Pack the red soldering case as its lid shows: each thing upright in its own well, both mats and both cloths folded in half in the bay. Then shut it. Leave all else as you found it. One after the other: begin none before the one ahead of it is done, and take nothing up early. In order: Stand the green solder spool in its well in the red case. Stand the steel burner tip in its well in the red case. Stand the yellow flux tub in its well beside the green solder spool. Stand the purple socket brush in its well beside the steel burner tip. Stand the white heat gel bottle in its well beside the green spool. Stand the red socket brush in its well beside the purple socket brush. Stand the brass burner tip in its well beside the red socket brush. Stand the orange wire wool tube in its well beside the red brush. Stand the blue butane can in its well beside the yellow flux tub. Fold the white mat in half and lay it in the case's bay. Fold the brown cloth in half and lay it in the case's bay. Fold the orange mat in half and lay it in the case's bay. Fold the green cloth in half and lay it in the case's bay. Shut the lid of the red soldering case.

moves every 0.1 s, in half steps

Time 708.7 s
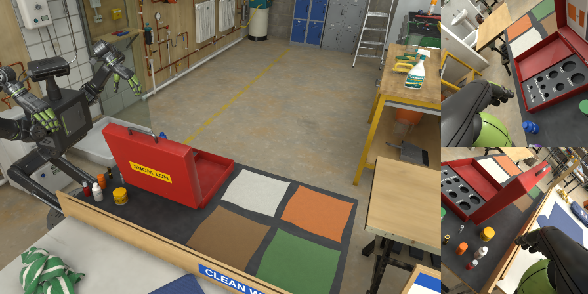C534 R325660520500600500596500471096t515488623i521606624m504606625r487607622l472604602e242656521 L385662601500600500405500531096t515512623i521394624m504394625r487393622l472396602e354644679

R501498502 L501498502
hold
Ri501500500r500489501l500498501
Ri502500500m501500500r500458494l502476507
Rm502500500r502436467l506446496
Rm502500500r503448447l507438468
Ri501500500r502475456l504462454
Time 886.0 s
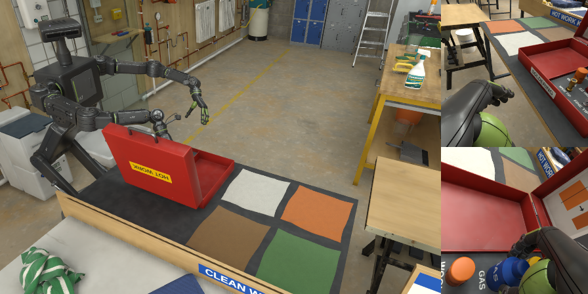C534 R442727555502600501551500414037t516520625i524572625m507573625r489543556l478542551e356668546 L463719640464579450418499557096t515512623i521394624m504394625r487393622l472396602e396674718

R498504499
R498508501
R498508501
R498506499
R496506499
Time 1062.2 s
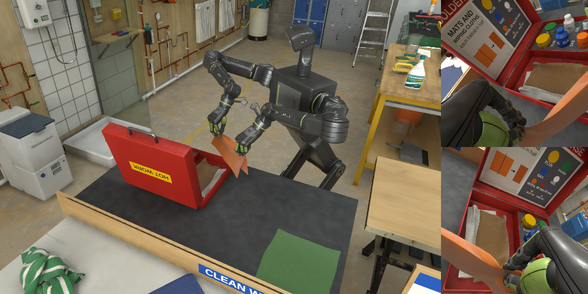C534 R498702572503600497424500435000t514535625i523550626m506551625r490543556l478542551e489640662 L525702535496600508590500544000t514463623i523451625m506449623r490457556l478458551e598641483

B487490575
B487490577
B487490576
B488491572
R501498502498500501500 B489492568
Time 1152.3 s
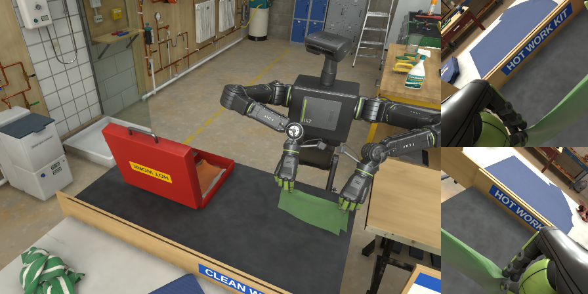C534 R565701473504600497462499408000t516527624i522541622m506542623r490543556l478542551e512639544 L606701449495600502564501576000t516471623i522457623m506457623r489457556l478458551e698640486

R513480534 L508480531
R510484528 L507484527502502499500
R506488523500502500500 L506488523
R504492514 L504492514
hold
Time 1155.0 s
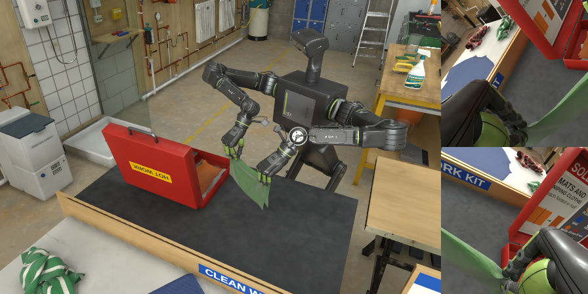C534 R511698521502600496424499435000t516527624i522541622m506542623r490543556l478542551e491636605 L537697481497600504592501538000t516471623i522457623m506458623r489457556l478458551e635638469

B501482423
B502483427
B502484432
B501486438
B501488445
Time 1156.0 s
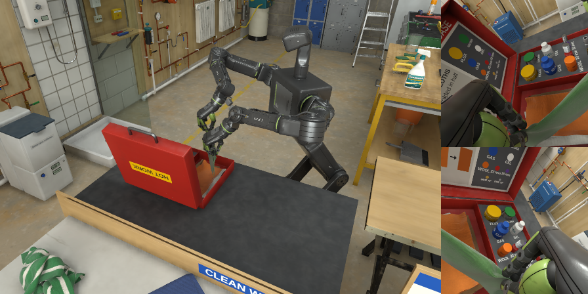C534 R483698574500600495405499470000t516527624i522541622m506543623r490543556l478542551e496636660 L491697527499600505600501500000t516471623i522457623m506458623r489457556l478458551e576638478

hold
hold
R502498501
hold
hold
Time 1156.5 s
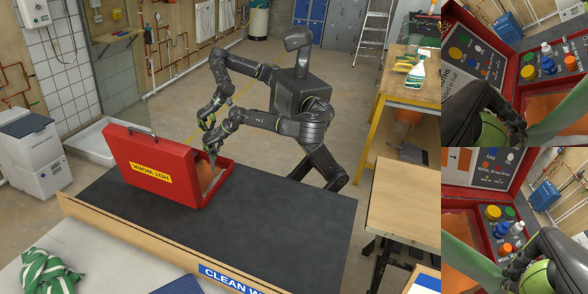C534 R483698574500600495405499470000t516527624i522541622m506543623r490543556l478542551e496636659 L491697527499600505600501499000t516471623i522457623m506458623r489457556l478458551e576638478

hold
hold
hold
hold
hold
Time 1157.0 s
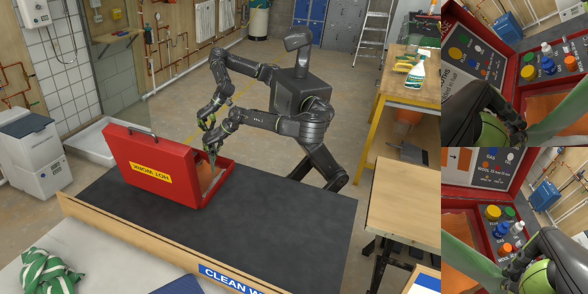C534 R483698574500600495405499470000t516527624i522541622m506543623r490543556l478542551e496636659 L491697527499600505600501499000t516471623i522457623m506458623r489457556l478458551e576638478

hold
hold
hold
hold
R504498501500504500500 L499498498500504500500
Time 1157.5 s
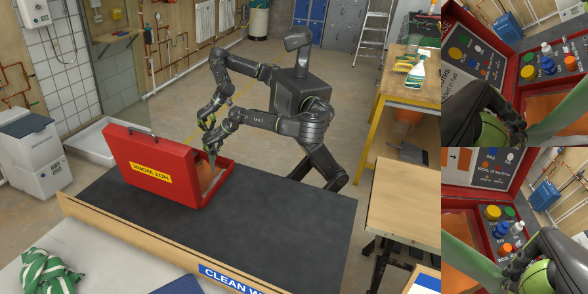C534 R483698574500600495405499470000t516527624i522541622m506543623r490543556l478542551e496636659 L491697527499600505600501499000t516471623i522457623m506458623r489457556l478458551e576638478

R510498497500508500500 L496498495500506500500
R513498494500510500500 L494498493500510500500
R515498494500512500500 L494498491500512500500
R516498491500516500500 L493498489500514500500
R518498491500518500500 L491498490502516499500
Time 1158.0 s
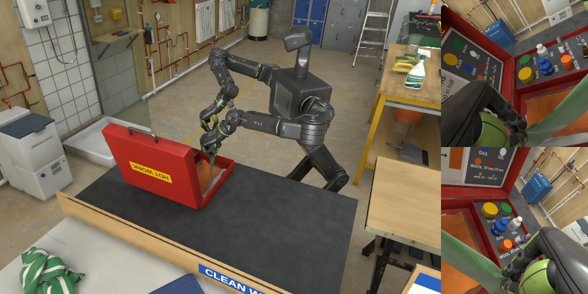C534 R486698571500600495402499482000t516527624i522541622m506543623r490543556l478542551e496635654 L489697525500600505599501488000t516471623i522457623m506458623r489457556l478458551e577640477

R520498490500518500500 L489500491502516499500
R522500488500520500500 L489500489500518500500
R522500488500520500500 L489498489501520502500
R522498488502520499500 L489500491502518499500
R521498486502520499500 L489500491502518499500
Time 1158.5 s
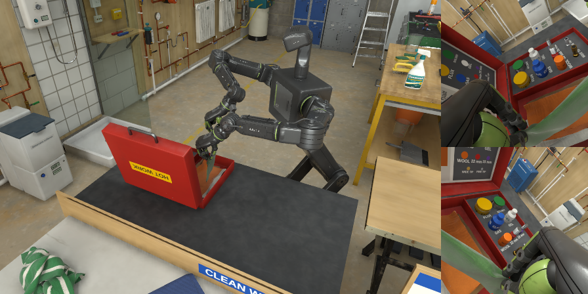C534 R491698568499600496400499501000t516527624i522541622m506543623r490543556l478542551e497634643 L485698521501600507596501471000t516471623i522457623m506458623r489457556l478458551e576643477

R521498484500522500500 L488498493500520500500
R521498486500522500500 L488498493500518500500
R521498486500520500500e510496460 L490500494502518499500
R521500484500520500500e512496459 L490500494502518499500
R521502484500520500500 L490500494500518500500
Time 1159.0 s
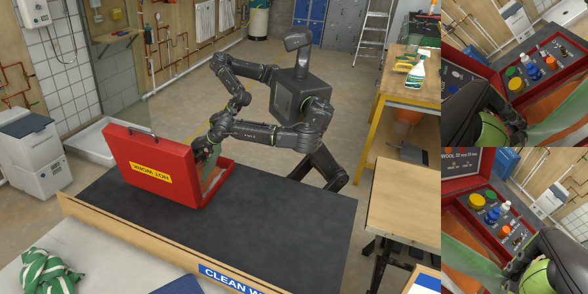C534 R496698563498600496402499519000t515527624i522541622m506543623r490543556l478542551e499634632 L482698519502600508590501456000t515471623i522457623m506458623r489457556l478458551e573646477

R519510487500518500500 L493510496500516500500
R517520487499514498500 L493520498500514500500
R514526490499510498500t501516496 L496526499500512500500e486514504
R511526495500508500500 L498524501500510500500e492512502
R508520498500506500500 L501520502500506500500e494512502
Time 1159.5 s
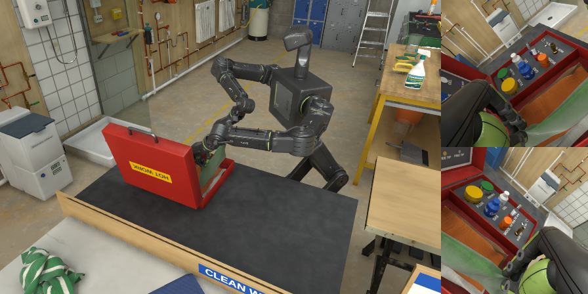C534 R500704559498600496405499532000t515527624i522541622m506543623r490543556l478542551e501637623 L480704517504600507583501444000t515471623i522457623m506458623r489457556l478458551e569650478

R508516498500504500500 L502516501498504501500e496512501
R506508500 L502506501e496506501
R502500501498502501500 L501500502500500500500e497498503
Le495498504
hold
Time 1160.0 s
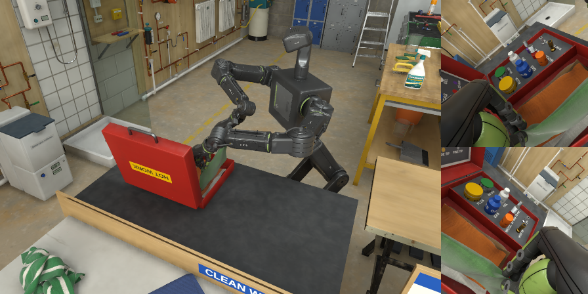C534 R501706559498600496406499534000t515527624i522541622m506543623r490543556l478542551e501639622 L480707517504600507583501444000t515471623i522457623m506458623r489457556l478458551e569651478

R501496504
hold
hold
hold
hold
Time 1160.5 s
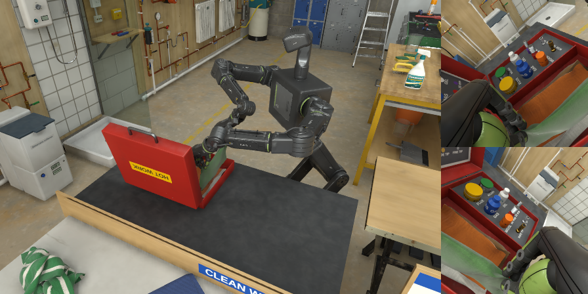C534 R501706559498600496406499534000t515527624i522541622m506543623r490543556l478542551e501639622 L480706517504600507583501444000t515471623i522457623m506458623r489457556l478458551e569651478

hold
hold
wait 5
R505502496500502500500 L502502499500504500500
R510508491500506500500e501522481 L501506496500506500500
R513512488500508500500e502530477 L502510493500508500500
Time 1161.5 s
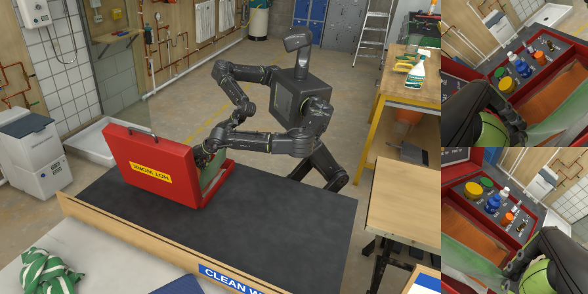C534 R502707558498600496407499536000t515527624i522541622m506543623r490543556l478542551e501641620 L480707516504600507581501442000t515471623i522457623m506458623r489457556l478458551e569652478

R513514486500508500500e505530474 L502514491500508500500
R511520489500506500500e502538479 L502518493500508500500
R509524494501504502500e500546484 L499520498
R500524500e496542495 L495522504498502501500
R491522506498502501500e493534506 L489522507
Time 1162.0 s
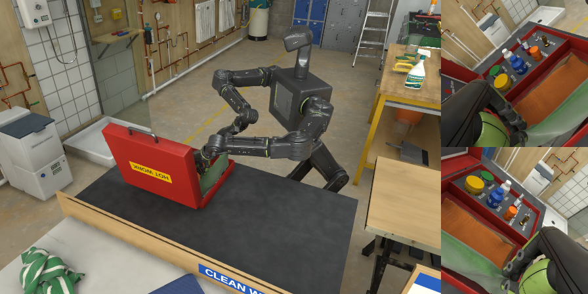C534 R504713554497600497408499540000t515527624i522541622m506543623r490543556l478542551e501651616 L479713514504600507578501437000t515471623i522457623m506458623r489457556l478458551e567655479

R484518511e490534515 L486518510
R483516513500500500500e492528510 L483514513
R481516513e492526515 L481514513
R481516513e493520512 L480516512
R481514513e495500512 L481514513
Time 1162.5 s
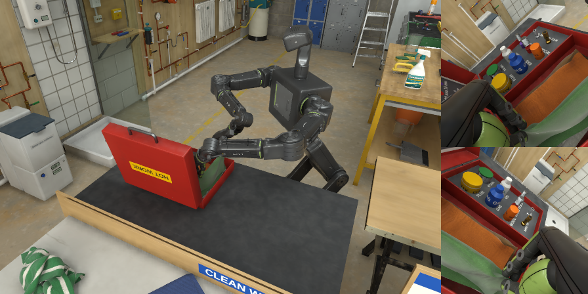C534 R499718557497600496409499541000t515527624i522541622m506543623r490543556l478542551e499659620 L475718517504600507578501437000t515471623i522457623m506458623r489457556l478458551e562658482

R481512513e496484509 L481510513
R481510513e496490509 L483512513
R483508513e496496509 L483508513
R484508511 L486508510
R490506509 L490504509
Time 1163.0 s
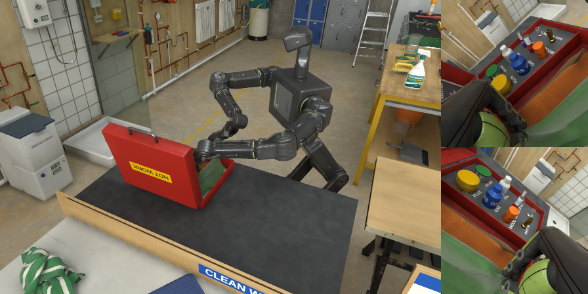C534 R493722560497600496409499540000t515527624i522541622m506543623r490543556l478542551e498656623 L469722520504600507578501437000t515471623i522457623m506458623r489457556l478458551e557660486

R495502505 L495500505
hold
hold
L503498503
hold
hold
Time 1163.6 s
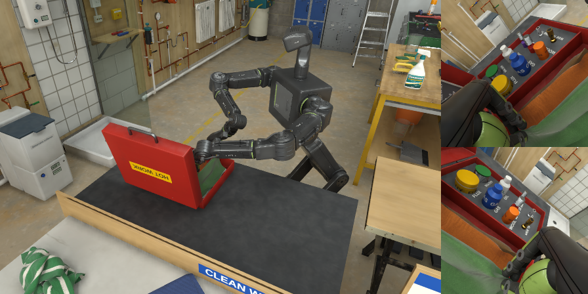C534 R493722560497600496409499541000t515527624i522541622m506543623r490543556l478542551e498657623 L468722520504600507578501437000t515471623i522457623m506458623r489457556l478458551e556660486

R505494503 L508494500
R511490501500498500500 L514490498500498500500
R516488498 L518486497
R518486497500498500500 L520486497500498500500
R516486500500496500500 L520486497500498500500
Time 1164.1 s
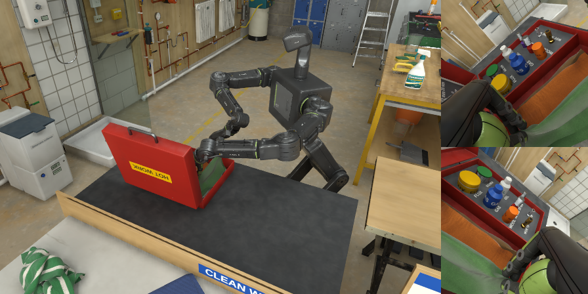C534 R495720560497600497408499539000t515527624i522541622m506543623r490543556l478542551e498656623 L472720519504600507579501438000t515471623i522457623m506458623r489457556l478458551e559659484

R516488500 L522486496500496500500
R517490502500496500500 L522488498500496500500
R517492502500494500500 L524492498500494500500
R516494504500494500500 L525494499500494500500
R516496506500494500500 L525496501500494500500
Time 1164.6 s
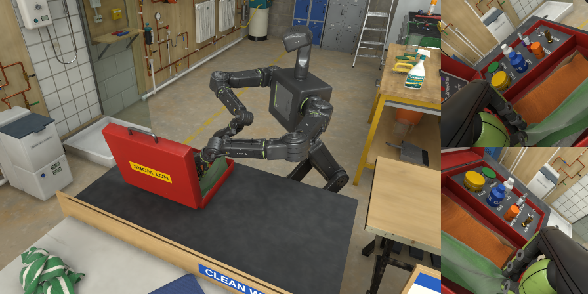C534 R499718559498600497406499535000t515527624i522541622m506543623r490543556l478542551e498655622 L477718518503600507582501442000t515471623i522457623m506458623r489457556l478458551e566657480

R514500507500494500500 L523500502500494500500
R510504508 L518504504
R506508507500498500500 L510506506500498500500
R502508506 L504508507
hold
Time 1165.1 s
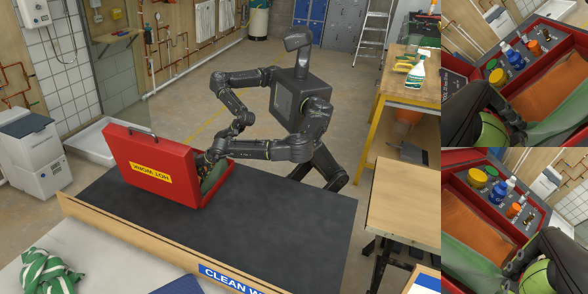C534 R501720561498600497405499532000t515527624i522541622m506543623r490543556l478542551e498656623 L481720518503600507583501445000t515471623i522457623m506458623r489457556l478458551e569657478

R501500504 L501500504
L501498502
hold
hold
hold
R495502505498502501500 L494500508500502500500
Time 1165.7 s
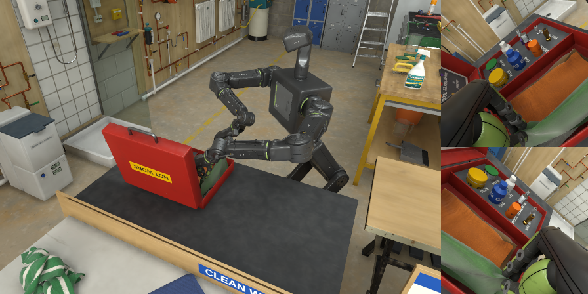C534 R501720561498600497405499532000t515527624i522541622m506543623r490543556l478542551e498656623 L481720518503600507583501445000t515471623i522457623m506458623r489457556l478458551e569657478

R491504506 L486504510
R488506509500504500500 L481506513500504500500
R484508511500506500500 L479506514498506501500
R484510511500506500500 L477508515498506501500
R484510511500506500500 L475510515500506500500
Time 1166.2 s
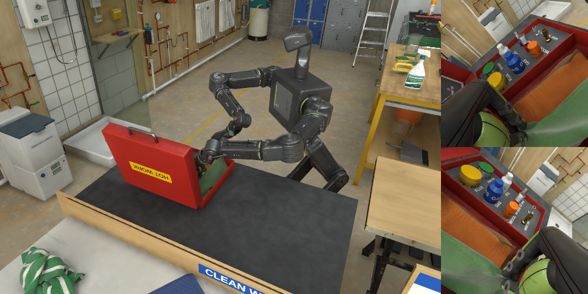C534 R497723563498600497407499536000t515527624i522541622m506543623r490543556l478542551e497657625 L475723521504600507581501441000t515471623i522457623m506458623r489457556l478458551e563659482

R484512511 L477512515500504500500
R484516511500504500500 L479514514500502500500
R484518511e496504509 L483516513
R484518511 L484518511
R484518511 L486520510
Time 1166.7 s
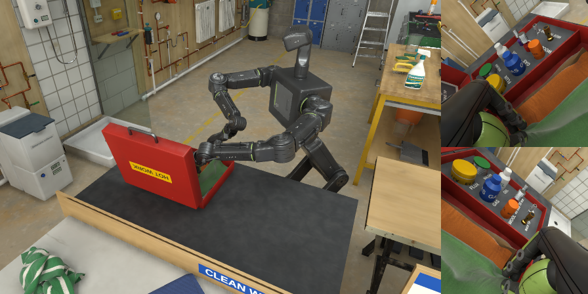C534 R492728565498600497408499539000t515527624i522541622m506543623r490543556l478542551e496659627 L469728524504600507580501439000t515471623i522457623m506458623r489457556l478458551e556663486

R484518511 L486518510
R485518512 L486518510
R487520512 L486518510
R486520510 L485518512
R486518510 L486518510
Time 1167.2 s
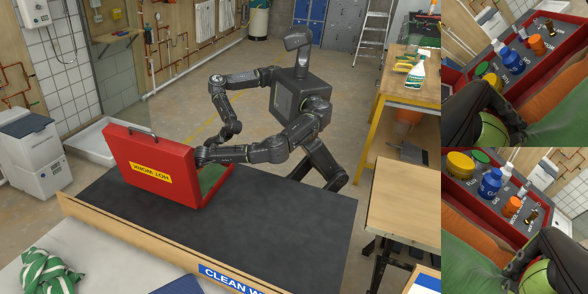C534 R488734567498600497408499539000t515527624i522541622m506543623r490543556l478542551e496662629 L465733526504600507580501440000t515471623i522457623m506458623r489457556l478458551e552667491

R486516510 L488516509
R488516509 L490516509
R491514506 L492514508e484506517
R493510506 L493508506
L495502505
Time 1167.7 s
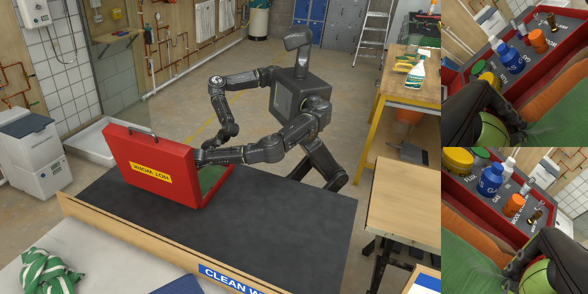C534 R485738569498600497408499539000t515527624i522541622m506543623r490543556l478542551e495665631 L462738528504600507580501439000t515471623i522457623m506458623r489457556l478458551e549669494

hold
L502496501
R501498502
Rm499495497 Lt501484496
R502498501t501513497i500503501m500501499r500499502l500499501 L502498501t501488497i500498500m500498499r500500502l500500501
R504498501t500507499i502513503m501512501r500499504l501498506 L504498501t500494499i502488502m501487501r500501503l501502505
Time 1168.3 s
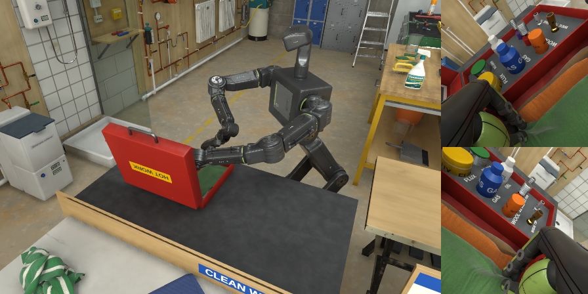C534 R485738569498600497408499539000t516528624i522542622m507544624r490543556l478541551e495665631 L462738528504600507580501440000t515471624i522457623m506457623r489457556l478458551e548670494

R506498500t500502500i503520503m500518502r500496507l501498505 L506498500t500499501i502483503m500484502r501502508
R506498500t499500501i502520503m500517502r500498508l500499504 L506496498t499502501i502481501m500483502r500501505l501502506
R506498498i500515500m499512501r500499505 L506496500i500487500m500488501
R506496498i499507499m499505500r500501503l500500502 L506496500r500500502
R504488501 L504488501m500498500r500500502l500500502
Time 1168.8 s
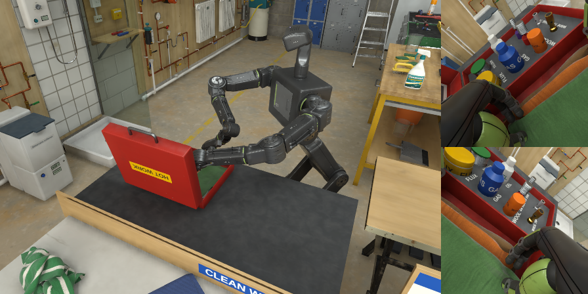C534 R486738568498600497408499539020t515529625i524564626m506564625r490540565l478539557e495665630 L463738527504600507580501440020t515471624i524436625m506436625r490459563l479461558e549669493

R502480501r500500501 L502478501r500500502
R502470501l500500502e497478505 L503468503r500500502
R502462501e498472501 L505462503
R507456502500498500500 L510456499r500501501
R509450502500496500500l501500501 L514448498500498500500e513468486
